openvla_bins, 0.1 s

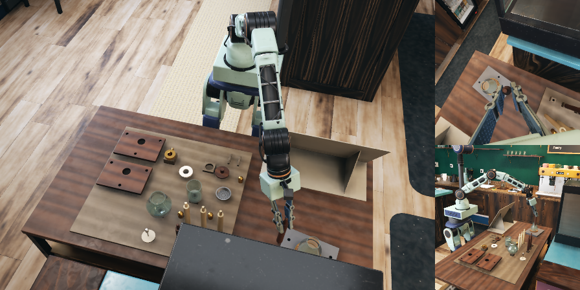R 197 232 1108, 16 86 48, -91 32 -27, 18. Base. Camera 2060, 1 -63 -78

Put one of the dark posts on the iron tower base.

147 126 125 128 135 136 0 128 128 128
